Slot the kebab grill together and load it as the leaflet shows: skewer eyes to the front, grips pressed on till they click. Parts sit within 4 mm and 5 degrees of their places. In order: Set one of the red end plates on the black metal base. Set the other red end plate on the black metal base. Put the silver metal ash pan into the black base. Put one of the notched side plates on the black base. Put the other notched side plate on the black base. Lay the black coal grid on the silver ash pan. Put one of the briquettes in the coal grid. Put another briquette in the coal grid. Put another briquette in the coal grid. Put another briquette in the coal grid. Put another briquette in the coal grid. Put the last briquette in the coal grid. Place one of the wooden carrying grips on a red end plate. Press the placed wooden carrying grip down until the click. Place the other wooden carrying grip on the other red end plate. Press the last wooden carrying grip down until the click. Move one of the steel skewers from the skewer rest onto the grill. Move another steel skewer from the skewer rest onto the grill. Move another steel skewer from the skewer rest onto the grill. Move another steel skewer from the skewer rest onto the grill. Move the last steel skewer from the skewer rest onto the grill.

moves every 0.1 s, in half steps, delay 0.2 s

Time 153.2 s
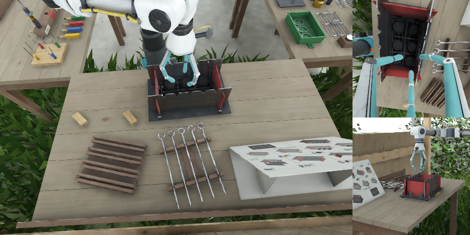C563 R501628355501600503466503406055t500466699i530517700m471517700e417562384

R450492487509590493500
R449498488508590491500
R449502488507588492500
R449504488505588491500
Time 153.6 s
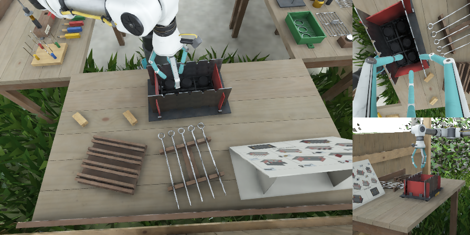C563 R494626352506600506427509432055t500466699i530517700m471517700e408562383

R449506488503588490500
R448510490502590489500
R448510490500590488500
R448510490500590488500
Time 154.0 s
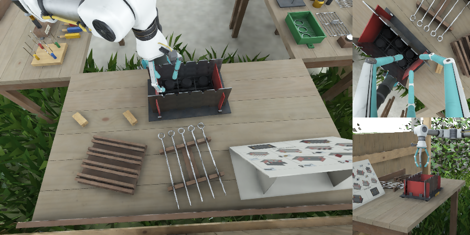C563 R486626350514599504405514474055t500466699i530517700m471517700e396565384

R450510491500588488500
R451510492497588489500
R451510492496590491500
R453510493493590491500
